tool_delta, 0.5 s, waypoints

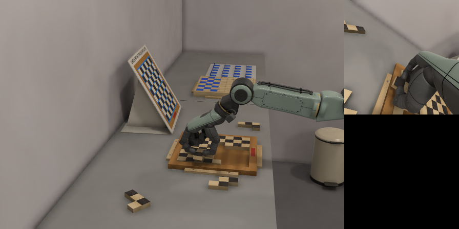R 88 607 1282, -2 100 0, -94 -2 33, 12, tips 23 34 130, 24 76 131, 8 53 76, -13 51 67. Base. Camera 660, 0 34 94, 100 0 0

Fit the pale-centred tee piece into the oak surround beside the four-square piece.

R450482499500502435488t501516493i503485493m500500500r500500500 B500500500
